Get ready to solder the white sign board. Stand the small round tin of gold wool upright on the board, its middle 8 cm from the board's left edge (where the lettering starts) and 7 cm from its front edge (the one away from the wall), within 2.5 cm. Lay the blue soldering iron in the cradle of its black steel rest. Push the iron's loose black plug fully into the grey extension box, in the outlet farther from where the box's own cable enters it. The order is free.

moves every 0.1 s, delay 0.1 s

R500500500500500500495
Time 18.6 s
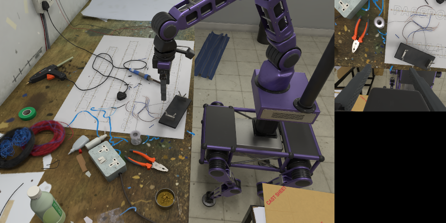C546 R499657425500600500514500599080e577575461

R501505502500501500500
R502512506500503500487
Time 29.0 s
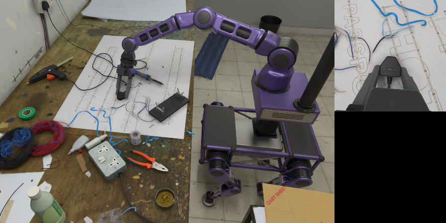C546 R444716482478587456411500545043e541630511

hold
R500490500
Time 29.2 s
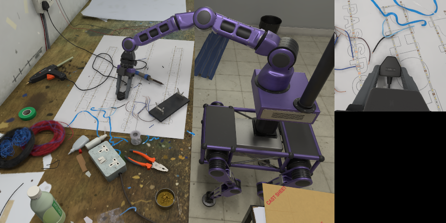C546 R444716482478587456411500545043e541630511

R500479500
R500468500500501500500
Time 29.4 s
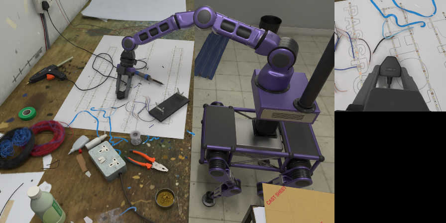C546 R444711482478587456411500545043e542628511

R500462499500503500500
R499455494500505500500
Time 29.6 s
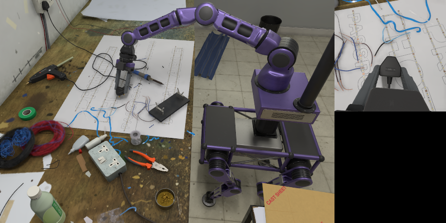C546 R444703482477587457412500547043e544623511

R499454487500507500500
R498465470500507500500
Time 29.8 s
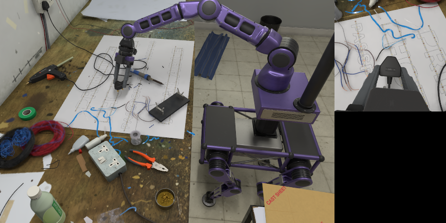C546 R444693480474587458414500552043e546616509

R497478456500507500500
R496490448500507500500
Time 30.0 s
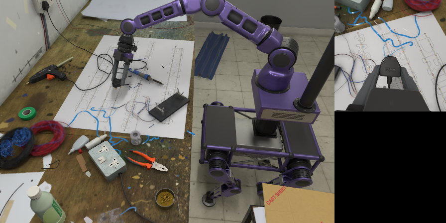C546 R443688470472587459417500556043e546611504

R497495447500506500500
R497499446500506500500
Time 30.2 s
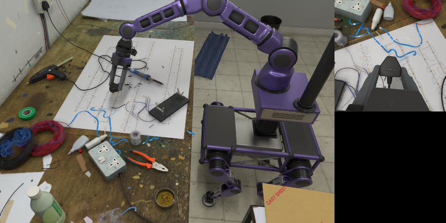C546 R443687459470587461420500560043e545609497

R497499446500506500500
R497499447499506500500
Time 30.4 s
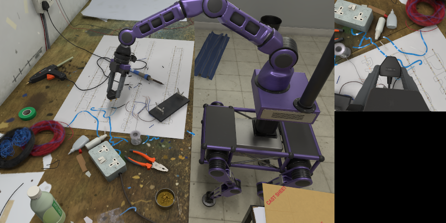C546 R442687447469587462423500564043e544608490

R497499447499506500500
R497499446500506500500
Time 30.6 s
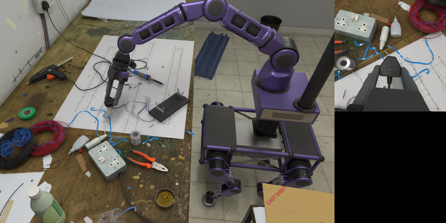C546 R441687436467587463426501567043e543608483

R497499446500506500500
R497500447500506501500
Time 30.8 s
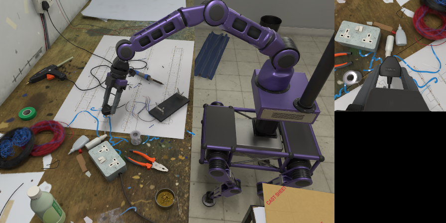C546 R440686424466587464429501570043e543609475

R497501448500506501500
R497504450500506500500
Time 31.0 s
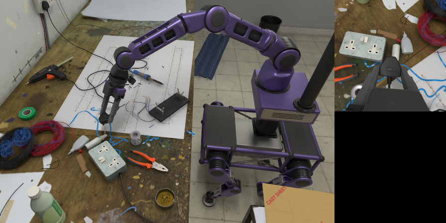C546 R440687412463587466432500573043e542611466

R497510456500506500500
R498518468500504500500
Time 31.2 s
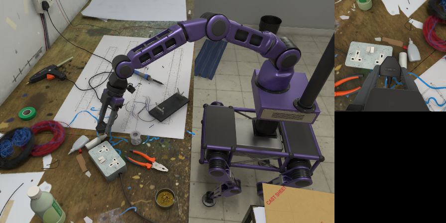C546 R439689402462587468436500576043e542615458

R499523481500502501500
R499522492
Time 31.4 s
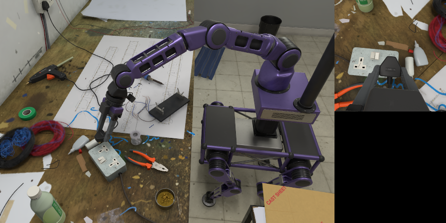C546 R439694398462587469437500577043e541619455

R499517498
R500510500
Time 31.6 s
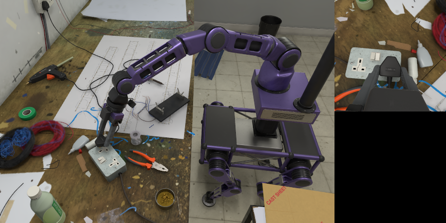C546 R439698397461587469437500578043e540621454

hold
hold
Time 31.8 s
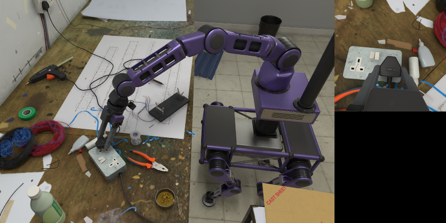C546 R439698397461586468437500578043e540621454

hold
hold
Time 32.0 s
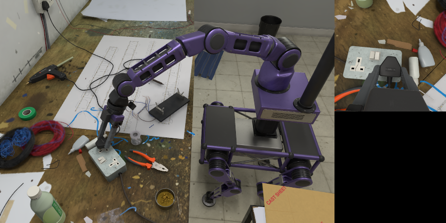C546 R439698397461587468437500578043e540621454

hold
hold
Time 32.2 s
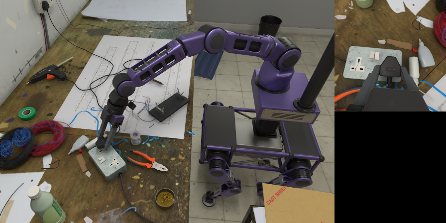C546 R439698397461587468437500578043e540621454

hold
R500503498501501499500
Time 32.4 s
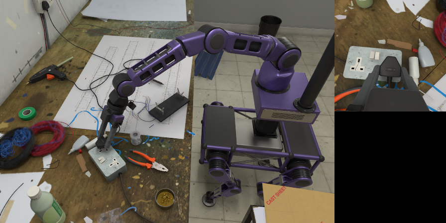C546 R439698397461587468437500578043e540621454

R500507497502501498500
R500510497
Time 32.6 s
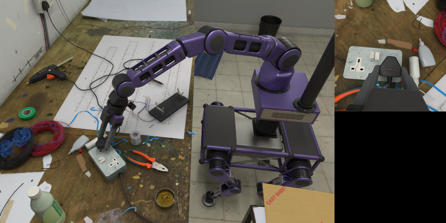C546 R439700396462588470437500578043e540623452

R500510500
R500508501
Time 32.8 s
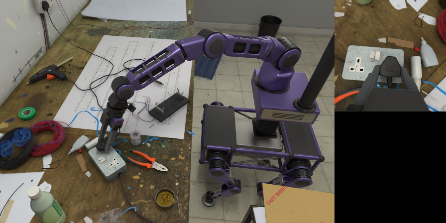C546 R439702396462588470437500578043e540625452

R500508501
R500507500
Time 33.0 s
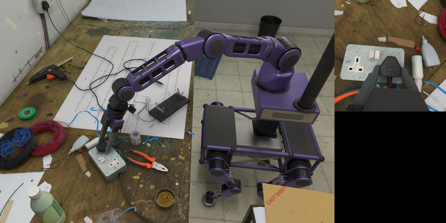C546 R439704396462588470437500578043e539625452

R500506500
R500504500
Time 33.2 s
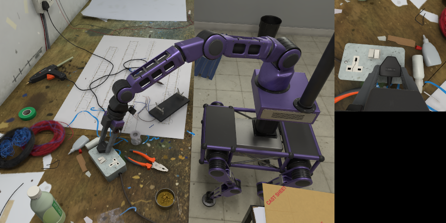C546 R439705396462588470438500578043e539626452

R500505500
R500505500
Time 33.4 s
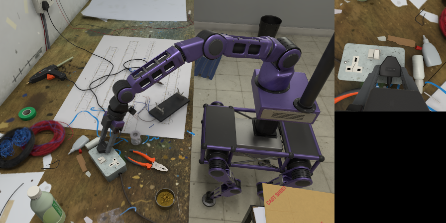C546 R439705396462587470438500578043e539626452

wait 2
R500503500
R500501500
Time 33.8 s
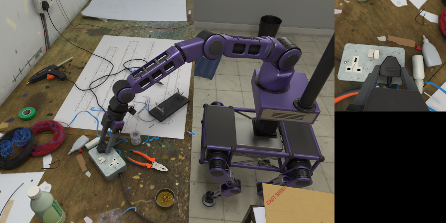C546 R439705396462587470437500578043e539626452

R500499500
R500497500
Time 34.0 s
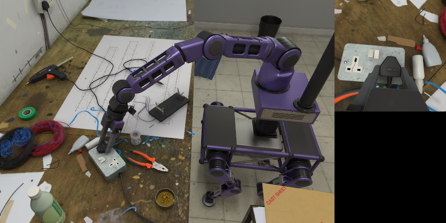C546 R439705396462588470438500578043e539626452

hold
hold
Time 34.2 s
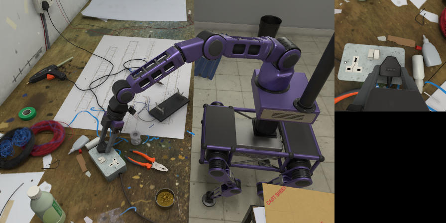C546 R439705396462588471438499578043e539626452

R500497500
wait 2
R500499500
R500500500499500500514
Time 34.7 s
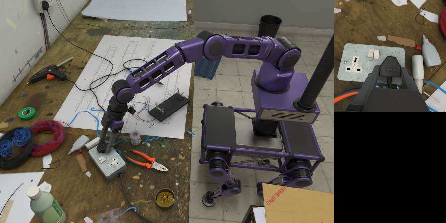C546 R439704396462588471437499578043e539626452

hold
R501501500
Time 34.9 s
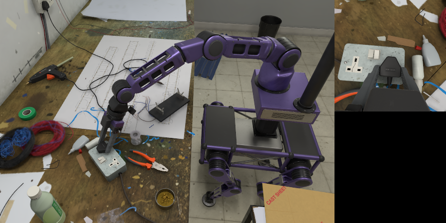C546 R438704396462588470437499578057e539626452

hold
hold
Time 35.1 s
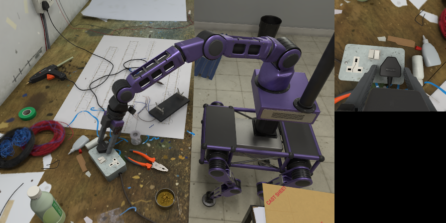C546 R439704396462588470437500578057e539626452

hold
R504492503
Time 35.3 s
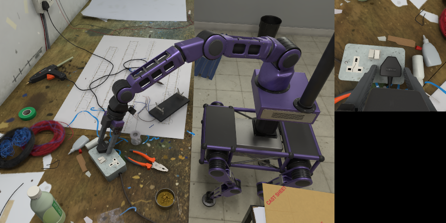C546 R439704396462588470437500578057e539626452

R509482506500500499503
R516470508502500497500
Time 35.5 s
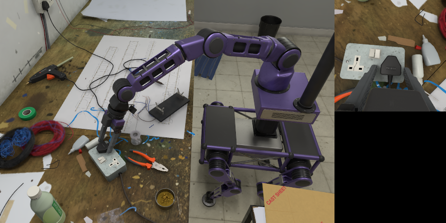C546 R440701398462588470438500578060e541621454

R523467506504500495503e512469506
R532475491505500494500
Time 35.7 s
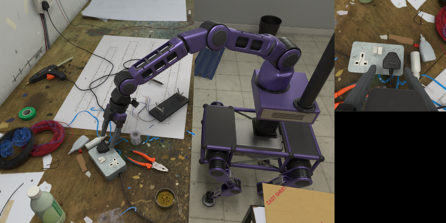C546 R445693399465590472438500578063e543614455

R538490475505500494503
R540499464505500494500
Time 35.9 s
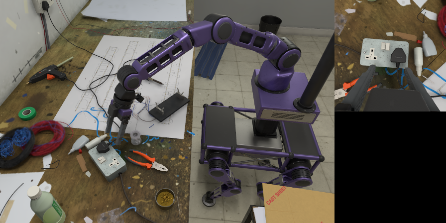C546 R453691394469592476438500578066e546609452

R539501464505500494504
R538503464505500494500
